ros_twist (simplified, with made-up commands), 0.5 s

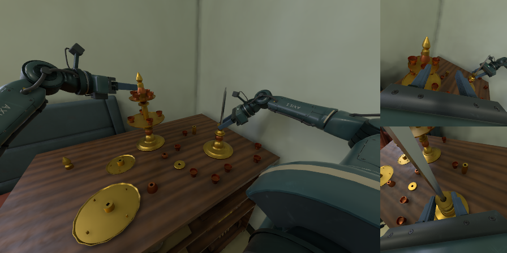R 429 -521 151, 62 40 -68, 54 -84 0, 37. L 616 -180 348, 31 -92 -24, -95 -32 2, 60. Base. Head -39 29. Camera 100 -57 441, 68 -55 -48, -63 -78 0

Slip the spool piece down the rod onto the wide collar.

right_twist: {linear: {x: 0.000, y: 0.000, z: 0.001}, angular: {x: 0.00, y: 0.00, z: 0.00}}
right_gripper: {position: 0.049}
left_twist: {linear: {x: 0.000, y: 0.000, z: 0.000}, angular: {x: 0.00, y: 0.00, z: 0.00}}
left_gripper: {position: 0.060}
cmd_vel: {linear: {x: 0.000, y: 0.000}, angular: {z: 0.000}}
head: {pan: 0.00, tilt: 0.00}
